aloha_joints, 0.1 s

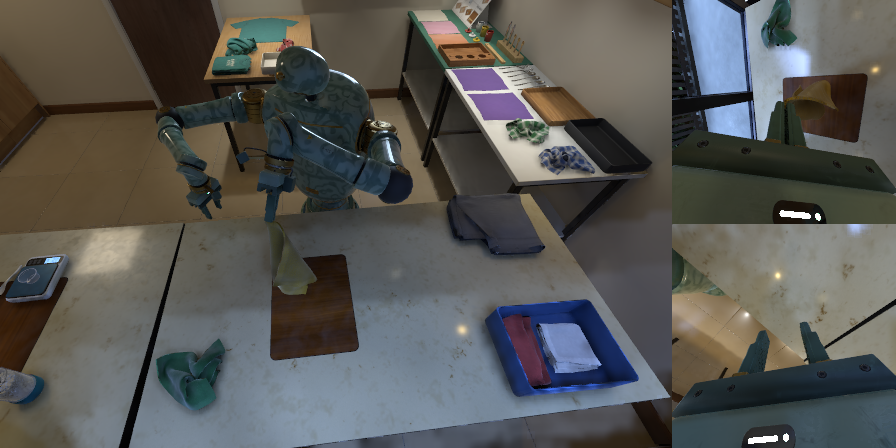R joints 101 55 -89 118 124 -109 7, 459 -241 150, 0 0 -100, 100 1 0, 44. L joints 119 29 -72 106 124 -130 42, 544 111 394, 56 1 -83, -81 -21 -55, 2. Torso joints 239. Base. Camera 905 470 981, -55 -27 -79, -43 90 -1
[2.073, 0.508, -1.253, 1.849, 2.168, -2.274, 0.736, 0.02, 1.755, 0.965, -1.562, 2.052, 2.157, -1.904, 0.118, 0.40, 0.239, 0.000, 0.000, 0.000]

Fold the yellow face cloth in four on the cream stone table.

[2.137, 0.425, -1.270, 1.894, 2.261, -2.325, 0.772, 0.01, 1.757, 0.965, -1.561, 2.052, 2.159, -1.905, 0.119, 0.40, 0.238, 0.000, 0.000, 0.000]
